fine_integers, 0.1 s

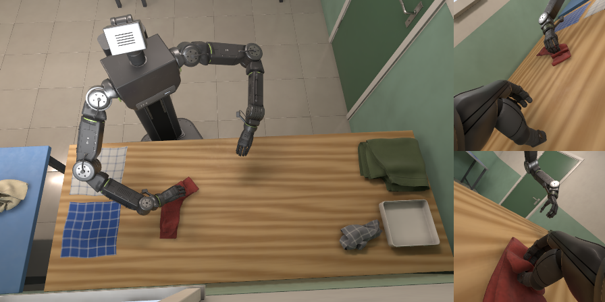R 473 -126 803, 0 40 -92, -1 92 40, 22, tips 13 22 104, 18 57 106, 4 56 105, -11 57 103, -23 58 92. L 475 240 902, 8 -12 -99, -57 81 -14, 52, tips 12 -7 105, 18 -71 105, 3 -72 105, -11 -72 102, -23 -72 92. Base. Camera 909 -119 2217, -32 20 -92, 54 84 0
47301,-12639,80283,239,-30737,-6418,2150,1267,2240,10442,1786,5651,10563,358,5649,10536,-1077,5673,10255,-2338,5848,9178,47476,24020,90234,-9307,29524,-2113,5194,1249,-703,10457,1793,-7140,10508,327,-7174,10492,-1093,-7171,10212,-2261,-7237,9242,0,0,0

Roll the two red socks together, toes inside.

47309,-13305,80349,256,-31178,-4062,3019,1267,1740,10442,1786,5751,10563,358,5749,10536,-1077,5873,10255,-2338,6048,9178,47472,24037,90239,-9308,29524,-2118,5236,1254,-716,10456,1789,-7121,10508,329,-7192,10495,-1089,-7152,10213,-2329,-7529,9097,-2,-8,0
